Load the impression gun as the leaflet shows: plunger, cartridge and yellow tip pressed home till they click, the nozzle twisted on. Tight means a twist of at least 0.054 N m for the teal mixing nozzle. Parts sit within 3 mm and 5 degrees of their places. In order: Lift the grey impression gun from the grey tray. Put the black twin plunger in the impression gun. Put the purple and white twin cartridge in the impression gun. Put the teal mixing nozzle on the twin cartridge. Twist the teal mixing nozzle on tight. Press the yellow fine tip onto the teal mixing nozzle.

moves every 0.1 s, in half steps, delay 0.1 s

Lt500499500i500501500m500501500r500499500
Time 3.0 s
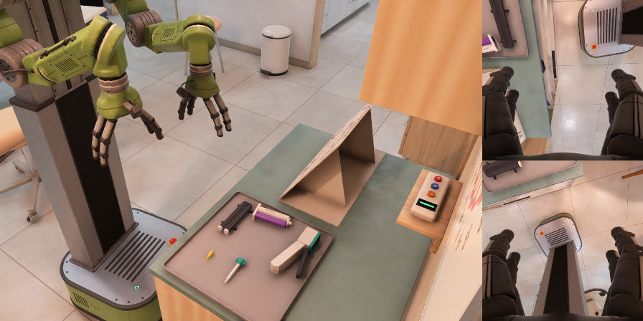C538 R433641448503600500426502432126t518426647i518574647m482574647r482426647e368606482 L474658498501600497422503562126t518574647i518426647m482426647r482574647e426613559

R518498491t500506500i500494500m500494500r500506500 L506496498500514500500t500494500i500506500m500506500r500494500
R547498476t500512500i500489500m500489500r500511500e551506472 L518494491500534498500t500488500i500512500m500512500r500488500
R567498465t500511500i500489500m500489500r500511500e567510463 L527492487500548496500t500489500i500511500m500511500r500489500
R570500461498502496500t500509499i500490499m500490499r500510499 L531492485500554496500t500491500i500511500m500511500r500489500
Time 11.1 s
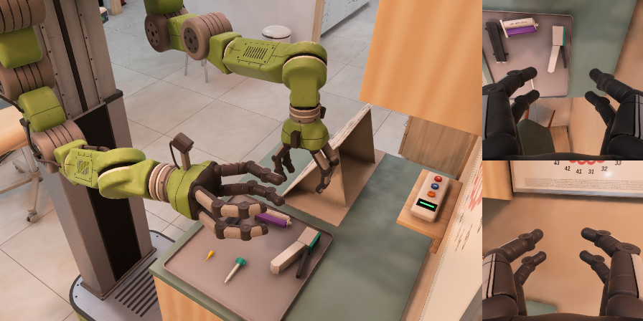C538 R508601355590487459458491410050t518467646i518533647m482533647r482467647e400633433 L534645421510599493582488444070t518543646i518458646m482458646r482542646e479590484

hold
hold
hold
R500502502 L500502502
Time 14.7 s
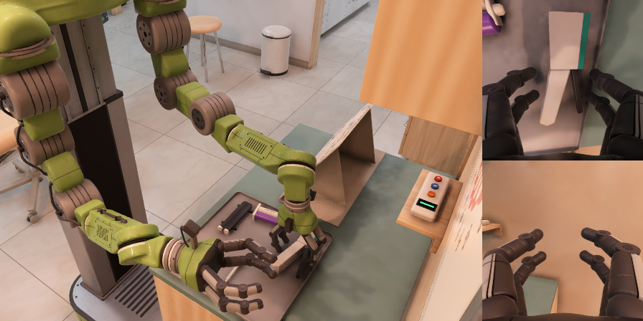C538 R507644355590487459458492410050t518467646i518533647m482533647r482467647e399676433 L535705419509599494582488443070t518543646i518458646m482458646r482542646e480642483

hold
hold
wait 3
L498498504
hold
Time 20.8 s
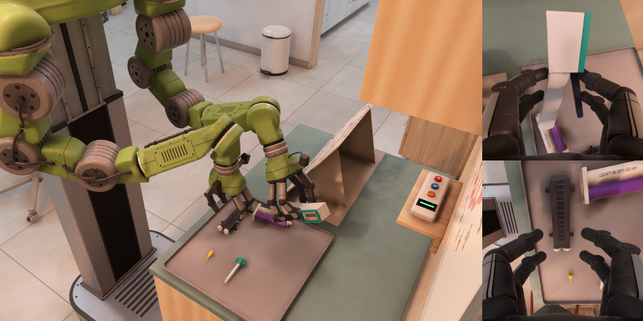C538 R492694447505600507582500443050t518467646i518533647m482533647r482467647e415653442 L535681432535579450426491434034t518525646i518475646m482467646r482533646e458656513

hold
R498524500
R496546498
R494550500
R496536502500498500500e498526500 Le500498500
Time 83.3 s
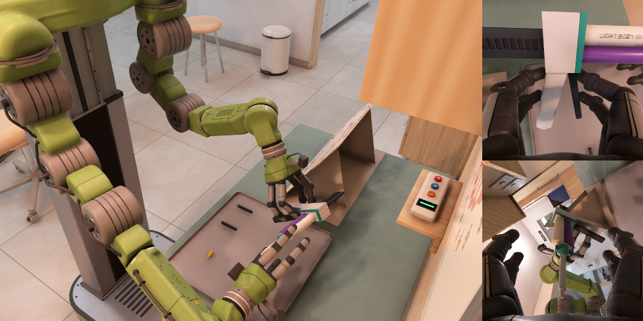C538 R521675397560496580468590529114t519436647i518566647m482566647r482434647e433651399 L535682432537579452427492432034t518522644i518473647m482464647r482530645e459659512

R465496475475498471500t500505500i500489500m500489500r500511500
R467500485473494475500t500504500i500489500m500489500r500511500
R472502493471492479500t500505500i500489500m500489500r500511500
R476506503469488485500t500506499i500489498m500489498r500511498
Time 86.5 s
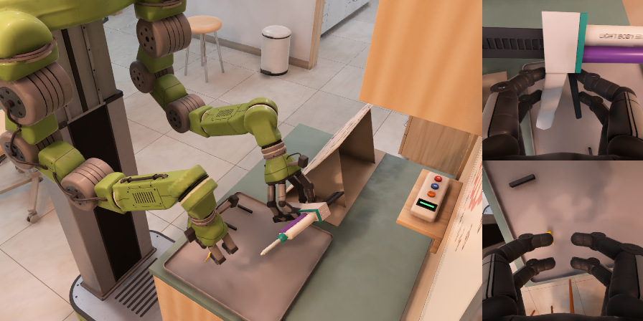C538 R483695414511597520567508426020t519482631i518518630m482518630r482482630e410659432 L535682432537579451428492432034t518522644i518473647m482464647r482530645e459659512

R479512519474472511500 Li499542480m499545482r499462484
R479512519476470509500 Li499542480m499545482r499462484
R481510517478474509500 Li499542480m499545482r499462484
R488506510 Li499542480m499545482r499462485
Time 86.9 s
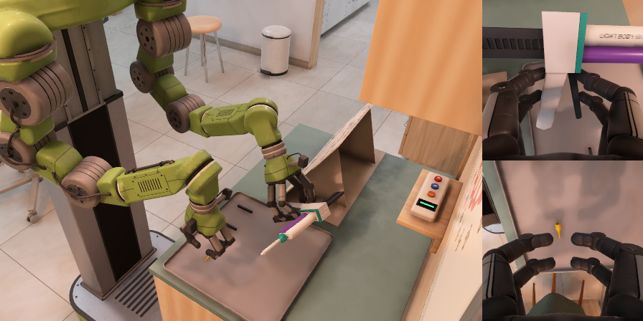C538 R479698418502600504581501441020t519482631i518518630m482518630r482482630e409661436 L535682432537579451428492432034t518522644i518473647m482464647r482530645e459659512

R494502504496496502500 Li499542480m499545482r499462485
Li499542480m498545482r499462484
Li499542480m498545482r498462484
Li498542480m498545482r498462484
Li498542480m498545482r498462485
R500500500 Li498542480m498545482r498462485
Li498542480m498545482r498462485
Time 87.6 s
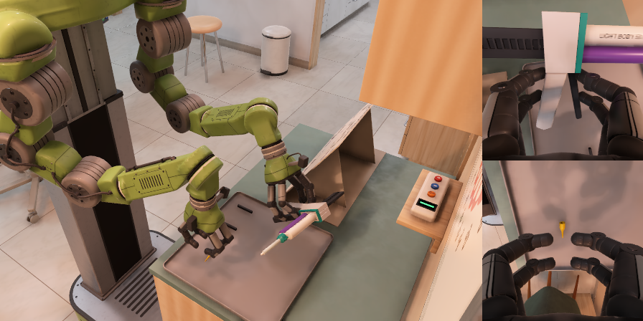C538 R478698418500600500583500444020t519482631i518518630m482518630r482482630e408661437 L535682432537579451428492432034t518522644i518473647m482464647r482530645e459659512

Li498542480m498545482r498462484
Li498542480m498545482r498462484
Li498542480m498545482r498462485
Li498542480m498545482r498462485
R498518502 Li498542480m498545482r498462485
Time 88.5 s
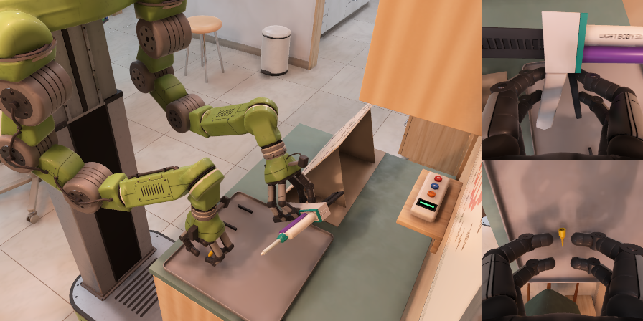C538 R478707418500600500583500444020t519482631i518518630m482518630r482482630e407666437 L535682432537579452428492432034t518522644i518473647m482464647r482530645e459659512

R498524500 Li498542480m498545482r498462485
R498514502 Li498542480m498545482r498462485
Li498542480m498545482r498462485
Lt501473487i498542480m498545482r498462485
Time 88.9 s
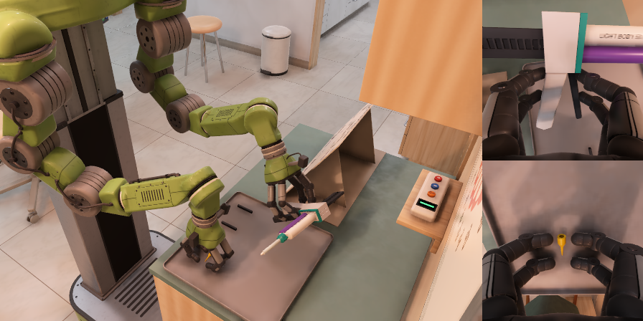C538 R478712418500600500583500444020t519482630i518518630m482518630r482482630e406670437 L535682432537579451428492432034t518522644i518473647m482464647r482530645e459659512

Li498542480m498545482r498462485
Rt500501500i500499500m500499500r500501500 Li498542480m498545482r498462485
Rt500505500i500495500m500495500r500505500 Li498542480m498545482r498462484
Li498542480m498545482r498462484
Rt500504500i500495500m500495500r500505500 Li498542480m498545482r498462485
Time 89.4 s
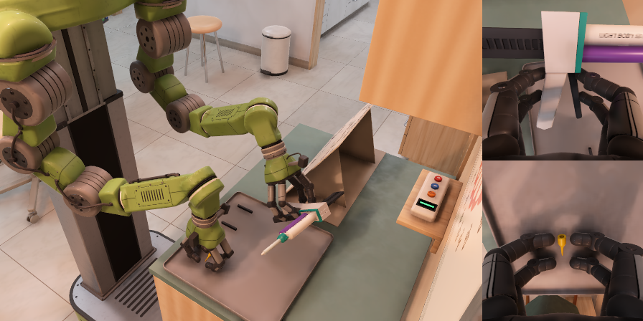C538 R478712418500600500583500444015t519485630i518516630m482515630r482485630e406670438 L535682432537579451428492432034t519522644i518473647m482464647r482531645e459659512

Rt500503500i500495500m500495500r500505500 Li498542480m498545482r498462485
Rt500503500i500495500m500495500r500505500 Li498542480m498545482r498462485
Rt500503500i500495500m500495500r500505500 Li498542480m498545482r498462485
Rt500498500i500501500m500495500r500505500 Li498542480m498545482r498462485
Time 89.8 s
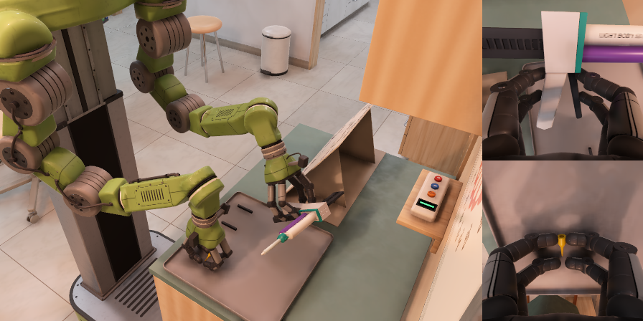C538 R478712418500600500583500444007t519488631i518511631m482510630r482490630e406670438 L535682432537579451428492432034t519522644i518473647m482464647r482531645e459659512

Rm500495500r500505500 Li498542480m498545482r498462485
Rt500502499i500497499m500499499r500501499 Li498542480m498545482r498462485
Rt500505498i500493497m500496497r500504497 Li498542480m498545482r498462485
R498494500 Li498542480m498545482r498462485
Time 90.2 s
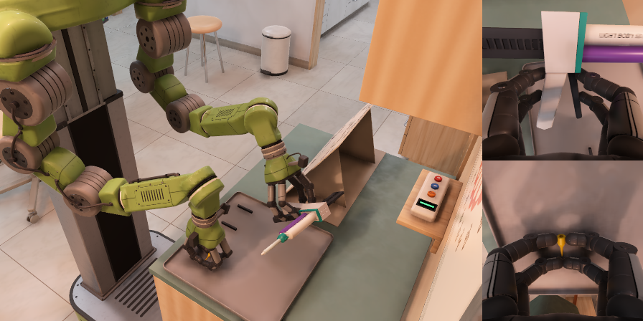C538 R478712418500600500583500444007t519488630i518511630m482507630r482493630e406670438 L535682432537579451428492432034t519522644i518473647m482464647r482531645e459659512

R498486500 Li498542480m498545482r498462485
R498482500t500504498 Li498542480m498545482r498462485
R498480500 Li498542480m498545482r498462485
R498478502 Li498542480m498545482r498462485
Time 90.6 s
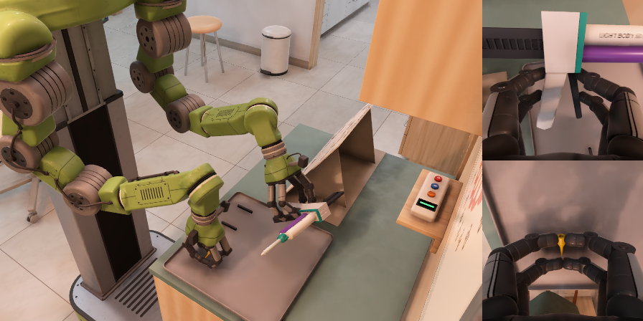C538 R478709418500600500583500444005t519489630i518510630m482506630r482494630e406669437 L535682432537579451428492432034t519522644i518473647m482464647r482531645e459659512

R500474502 Li498542480m498545482r498462485
R498478500e502478500 Li498542480m498545482r498462485e500502500
Li498542480m498545482r498462485
Li499542480m498545482r498462485
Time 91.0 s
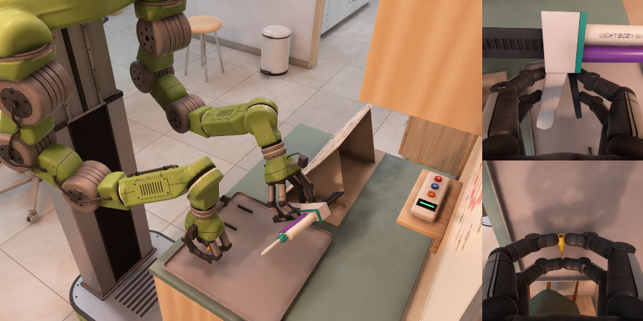C538 R478705418500600500583500444005t519489630i518510630m482506630r482494630e407665437 L535682432537579451428492432034t519522644i518473647m482464647r482531645e459659512

Li499542480m498545482r499462485
R500498500i500494497m500496498r500504498 Li499542480m499545482r499462485
R507480478494504492500t500507496i500489494m500491495r500509495 Li499542480m499545482r499462485
R520458443483506483500t500511493i500483490m500486490r500514490e506496494 Li499542480m499545482r499462485e500502500
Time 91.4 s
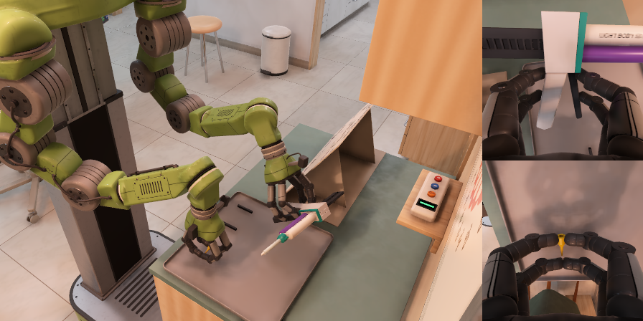C538 R478705418500600500583500444005t519489630i518510630m482506630r482494630e407665437 L535682432537579451428492432034t519522644i518473647m482464647r482531645e459659512

R527442423475508477500t500512493i500482489m500485489r500516489 Lt499474488i499542480m499545482r499462485
R529438419473508477500t500512493m500484489 Li499542480m499545482r499462485
R529438419473508477500 Li499542480m499545482r499462485
R529440417473508477500i500482488 Li499542480m499545482r499462484
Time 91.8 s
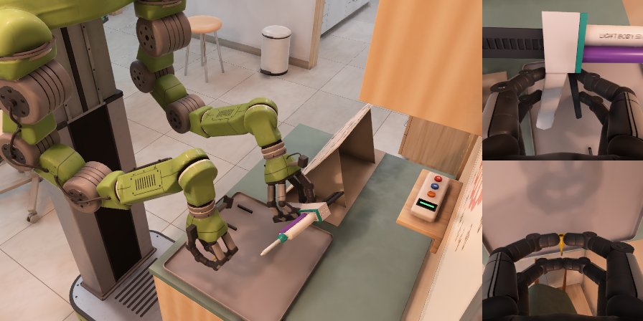C538 R484693401515597483578478441003t519490630i518509630m482506629r482494629e408665436 L535682432537579451428492432034t518522644i518473647m482464647r482530645e459660512

R535438424473510475500 Li499542480m499545482r499462485
R541438432473510473500 Li499542480m499545482r499462485
R552438450473508473500 Li499542480m499545482r499462485
R559440466473508475500 Li499542480m499545482r499462485
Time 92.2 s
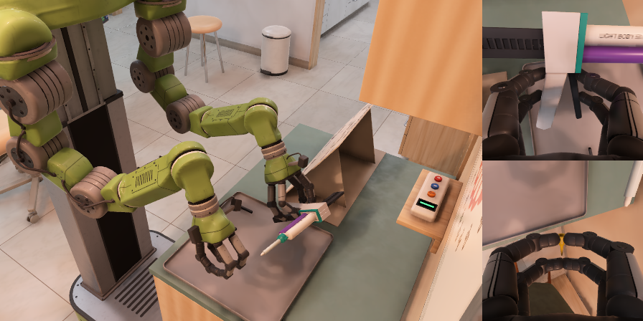C538 R493681385530589464567454442003t519490630i518509630m482506629r482494629e413666433 L535682432537579451428492432034t518522644i518473647m482464647r482530645e459660512

R558456490479506481500 Li499542480m499545482r499462485
R549476512488502489500 Li499542480m498545482r499462485
R531490519 Li499542480m498545482r498462485
R512496511498500496500 Li498542480m498545482r498462485
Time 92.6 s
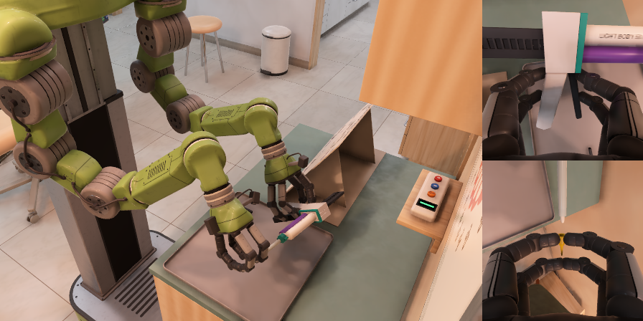C538 R505673384538580453560441446003t519490630i518509630m482506629r482494629e420666432 L535682432537579452428492432034t518522644i518473647m482464647r482530645e459660512

R500498502 Li498542480m498545482r498462485
Li498542480m498545482r498462485
Li498542480m498545482r498462485
Li498542480m498545482r498462485
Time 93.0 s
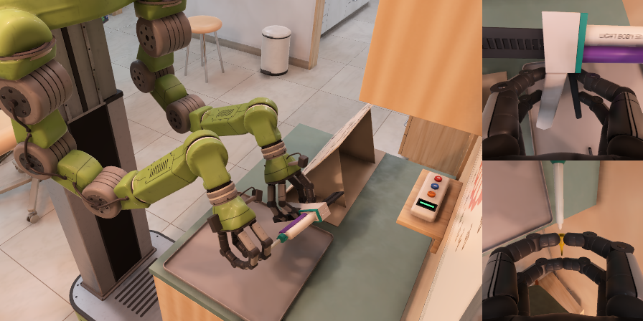C538 R505673384538579453559440447003t519490630i518509630m482506629r482494629e420666433 L535682432537579451428492432034t518522644i518473647m482464647r482530645e459660512

R498498502 Li498542480m498545482r498462485
R498498506494504504500 Li498542480m498545482r498462485
R498498508492506506500e516502505 Li498542480m498545482r498462485
R500498506494504504500 Li498542480m498545482r498462485e502498500
R502500504 Li498542480m498545482r498462485
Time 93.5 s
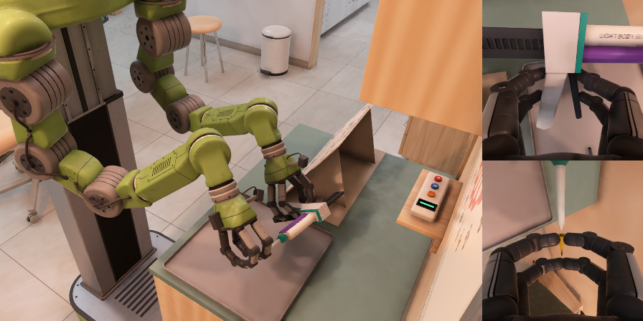C538 R505673385535579450560439447003t519490630i518509630m482506629r482494629e421666433 L535682432537579451428492432034t518522644i518473647m482464647r482530645e459660512

R502498504 Li498542480m498545482r498462485
R502500506 Li498542480m498545482r498462485
R502498506 Li498542480m498545482r498462485
R504498506 Li498542480m498545482r498462485
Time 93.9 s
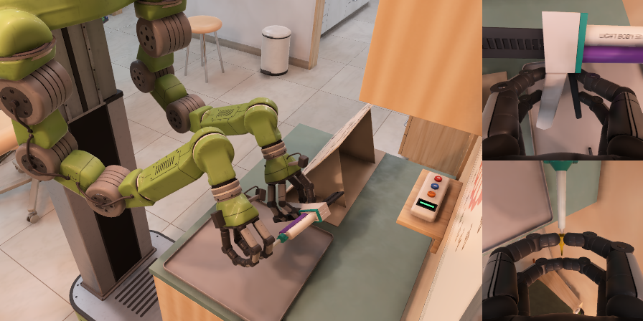C538 R506673385535579449560439447003t519490630i518509630m482506629r482494629e422666434 L535682432537579451428492432034t518522644i518473647m482464647r482530645e459659512

R504498506 Li498542480m498545482r498462485
R502498506 Li498542480m498545482r498462485
Li498542480m498545482r498462485
Li498542480m498545482r498462485
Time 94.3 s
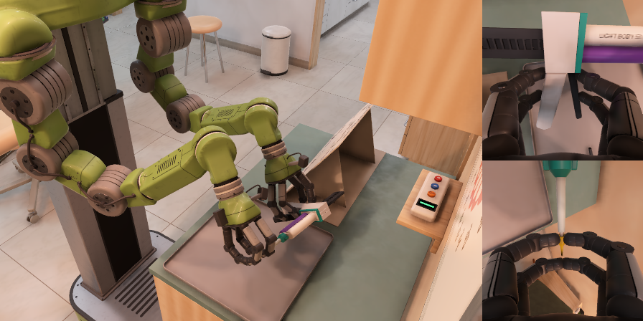C538 R507673386535579449560439447003t519490630i518509630m482506629r482494629e423666434 L535682432537579452428492431034t518522644i518473647m482464647r482530645e459659512

Lt501473487i498542480m498545482r498462485
Li498542480m498545482r498462485
R500500504 L498496500500502498500i498542480m498545482r498462485
R502500508 Li498542480m498545482r498462485
R504498512 L498496500500504498500i498542480m498545482r498462485
R505498514 L498496500i498543480m498545482r498462485
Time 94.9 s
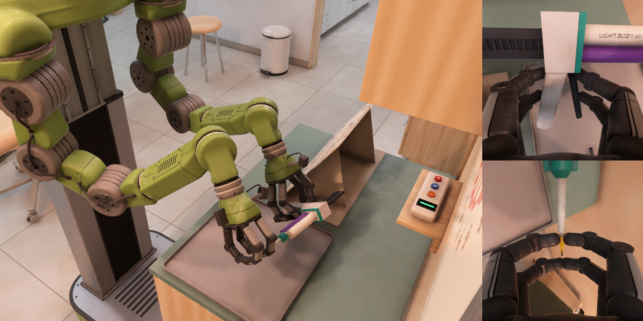C538 R507673387535579449560439447003t519490630i518509630m482506629r482494629e423666434 L535682432537579451427492432034t519522644i518472647m482464647r482530645e459659512

R505498514 L498496500502504498500i498543480m498545482r498462485
R506500512 L496498498502506498500t499474488i498543480m498545482r498462485
R506498512 Li498543479m498545482r498462485
R508498512 L494498496i498544479m498545482r498462485
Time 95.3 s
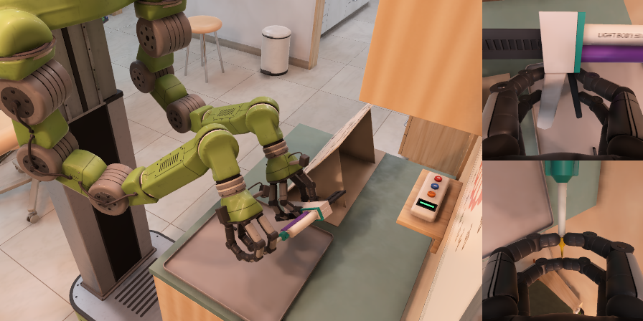C538 R508673388534579449560439447003t519490630i518509630m482506629r482494629e423665435 L536681433537579451426494433034t519521644i518472647m482464647r482530645e459659512

R508498512 L494496496500504498500t500475488i498544479m498546482r498462485
Li498544479m498546482r498462485
R502498506 Li498544479m498546482r498462485
R496496500 L490496494500500500500i498544479m498546482r498462485
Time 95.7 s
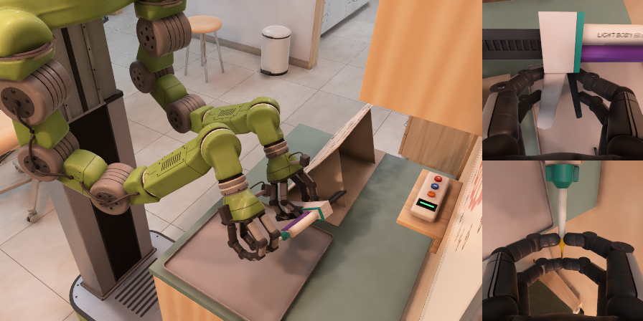C538 R509673389534579448560439447003t519490630i518509630m482506629r482494629e424665435 L536682433537579451426494433034t519521644i518471647m482464647r482530645e459659512

R492496496 L488496495498498502500i498544479m498546482r498462485
R490498492 L490498494498498502500i498544479m498546482r498462485
R488498493 L492498496500498500500i498543479m498546482r498462485
R490498494 L494498498500498500500i498543480m498546482r498462485
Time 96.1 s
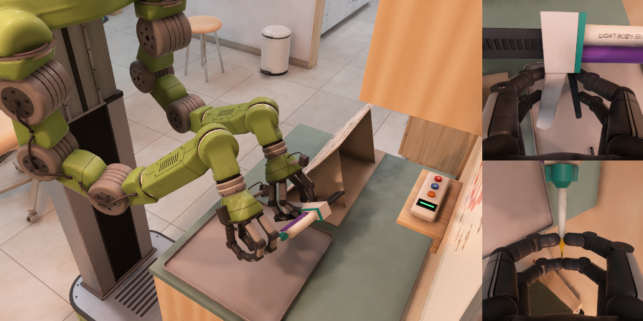C538 R508673388535579449560439447003t519490630i518509630m482506629r482494629e423665434 L535682432537579451427492432034t519522644i518472647m482464647r482530645e459659512

R492498496 Li498542480m498545482r498462485
R496498500 Li498542480m498545482r498462485
R500498502 L500496504i498542480m498545482r498462485
Li498542480m498545482r498462485
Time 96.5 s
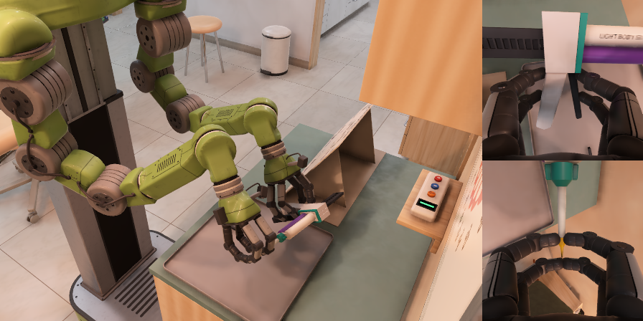C538 R507673388535579449560439447003t519490630i518509630m482506629r482494629e422665434 L534682432537579451427492432034t519522644i518473647m482464647r482530645e459659512

Li498542480m498545482r498462485
Li498542480m498545482r498462485
Li498542480m498545482r498462485
Rt500507496i500487492m500489493r500511493 Li498542480m498545482r498462485
Rt500502499i500497499m500497499r500503499 Li498542480m498545482r498462485
Rt500499500i500501500m500501500r500499500 Li498542480m498545482r498462485
